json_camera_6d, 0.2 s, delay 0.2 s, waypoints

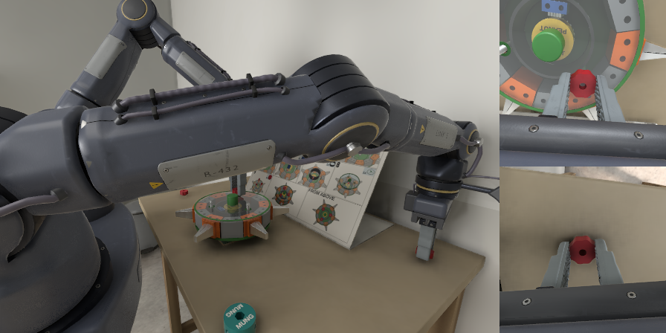R 358 168 474, 1 97 24, -72 17 -68, 26. L -32 60 627, 1 97 24, -58 -19 80, 26. Base. Camera 300, -2 -97 -24
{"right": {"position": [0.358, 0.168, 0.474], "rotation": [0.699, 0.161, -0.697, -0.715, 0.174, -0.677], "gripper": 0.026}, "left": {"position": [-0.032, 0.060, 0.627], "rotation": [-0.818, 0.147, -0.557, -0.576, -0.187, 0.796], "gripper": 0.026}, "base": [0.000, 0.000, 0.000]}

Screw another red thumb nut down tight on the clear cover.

{"right": {"position": [0.357, 0.168, 0.474], "rotation": [0.689, 0.162, -0.706, -0.724, 0.174, -0.667], "gripper": 0.000}, "left": {"position": [-0.032, 0.063, 0.629], "rotation": [-0.997, 0.030, -0.075, -0.080, -0.238, 0.968], "gripper": 0.000}, "base": [0.000, 0.000, 0.000]}
